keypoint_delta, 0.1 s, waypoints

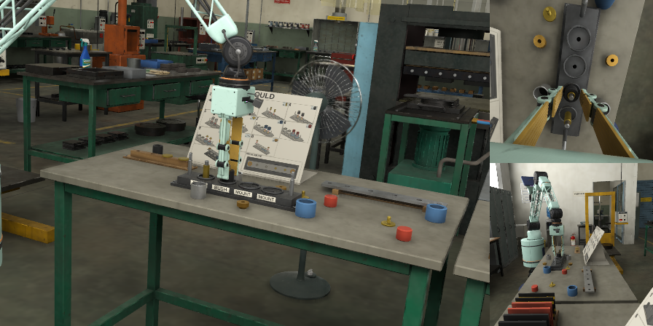R -17 409 1643, 0 100 0, -44 0 -90, 48. Base. Camera 481, 2 23 97, 100 -8 0

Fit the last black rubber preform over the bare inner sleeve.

R494461510499500501498500501
